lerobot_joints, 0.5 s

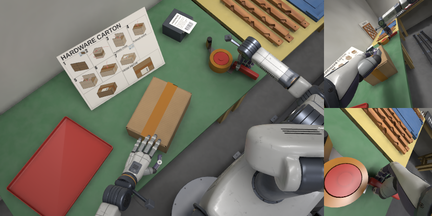R joints -1 47 1 96 25 -91 83, 427 -512 833, -5 26 -96, 16 -95 -26, 20, tips 14 26 125, 21 60 125, 4 61 126, -13 60 122, -28 57 110. L joints 47 74 -86 131 73 -14 -19, 354 126 945, 14 -34 -93, -35 86 -36, 34, tips 56 -92 66, 26 -137 105, 5 -145 109, -17 -133 108, -41 -114 95. Torso joints 780. Base. Camera 148 233 2030, 28 -25 -93, -67 -74 0
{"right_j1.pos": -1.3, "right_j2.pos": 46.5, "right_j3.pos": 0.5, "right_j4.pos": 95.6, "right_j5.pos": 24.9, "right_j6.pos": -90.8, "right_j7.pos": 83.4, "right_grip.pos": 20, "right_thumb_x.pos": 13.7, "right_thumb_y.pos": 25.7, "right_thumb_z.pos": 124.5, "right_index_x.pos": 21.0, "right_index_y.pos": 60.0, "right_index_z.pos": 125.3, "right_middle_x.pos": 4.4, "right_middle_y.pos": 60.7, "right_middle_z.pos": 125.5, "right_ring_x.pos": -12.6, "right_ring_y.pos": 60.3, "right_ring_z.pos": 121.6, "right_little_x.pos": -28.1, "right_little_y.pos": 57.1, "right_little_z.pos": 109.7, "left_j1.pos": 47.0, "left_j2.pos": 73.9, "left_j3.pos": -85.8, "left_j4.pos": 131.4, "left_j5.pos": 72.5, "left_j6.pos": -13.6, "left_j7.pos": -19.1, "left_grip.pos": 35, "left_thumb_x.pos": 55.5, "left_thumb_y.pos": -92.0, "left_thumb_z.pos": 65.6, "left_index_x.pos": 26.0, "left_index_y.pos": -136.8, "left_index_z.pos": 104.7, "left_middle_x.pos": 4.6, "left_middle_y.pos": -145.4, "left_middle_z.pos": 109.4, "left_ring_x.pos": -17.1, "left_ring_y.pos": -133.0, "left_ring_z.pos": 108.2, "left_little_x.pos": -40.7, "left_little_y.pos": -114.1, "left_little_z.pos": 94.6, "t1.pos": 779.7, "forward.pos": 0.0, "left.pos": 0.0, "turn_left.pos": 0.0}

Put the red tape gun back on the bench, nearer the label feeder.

{"right_j1.pos": 11.3, "right_j2.pos": 45.5, "right_j3.pos": -4.1, "right_j4.pos": 81.8, "right_j5.pos": 24.0, "right_j6.pos": -87.7, "right_j7.pos": 77.2, "right_grip.pos": 4, "right_thumb_x.pos": 16.7, "right_thumb_y.pos": 42.5, "right_thumb_z.pos": 120.5, "right_index_x.pos": 21.0, "right_index_y.pos": 55.5, "right_index_z.pos": 123.7, "right_middle_x.pos": 4.4, "right_middle_y.pos": 57.3, "right_middle_z.pos": 124.5, "right_ring_x.pos": -12.5, "right_ring_y.pos": 59.0, "right_ring_z.pos": 121.3, "right_little_x.pos": -28.0, "right_little_y.pos": 56.5, "right_little_z.pos": 109.6, "left_j1.pos": 46.9, "left_j2.pos": 74.0, "left_j3.pos": -85.8, "left_j4.pos": 131.6, "left_j5.pos": 72.4, "left_j6.pos": -13.5, "left_j7.pos": -19.1, "left_grip.pos": 35, "left_thumb_x.pos": 56.2, "left_thumb_y.pos": -91.8, "left_thumb_z.pos": 65.2, "left_index_x.pos": 26.2, "left_index_y.pos": -137.3, "left_index_z.pos": 104.0, "left_middle_x.pos": 5.2, "left_middle_y.pos": -145.6, "left_middle_z.pos": 109.1, "left_ring_x.pos": -17.2, "left_ring_y.pos": -132.9, "left_ring_z.pos": 108.3, "left_little_x.pos": -40.8, "left_little_y.pos": -114.1, "left_little_z.pos": 94.7, "t1.pos": 779.7, "forward.pos": 0.0, "left.pos": 0.0, "turn_left.pos": 0.0}
